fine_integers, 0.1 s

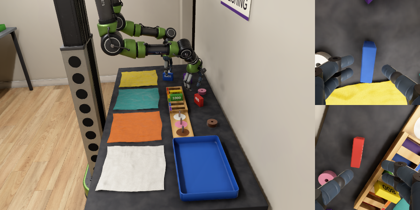R 491 -132 114, 0 0 -100, -83 -56 0, 45, tips 0 -32 145, 12 30 147, -12 30 146. L 373 206 64, 0 0 -100, -30 -95 0, 45, tips 0 32 145, 12 -30 147, -12 -30 146. Base. Camera 274 -1376 737, 1 86 -50, 100 -4 -5
49084,-13234,11376,-27720,14744,14,4480,0,-3154,14531,1151,3038,14667,-1152,3034,14645,37343,20647,6377,31039,-4729,67,4489,0,3182,14518,1151,-2997,14665,-1151,-3037,14645,0,0,0

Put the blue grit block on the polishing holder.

50739,-13382,11308,-26320,17089,-36,4489,0,-3136,14525,1152,3031,14659,-1151,2969,14637,37331,20659,5564,31039,-4728,63,4517,0,3189,14513,1151,-3061,14629,-1152,-3047,14638,4,6,4
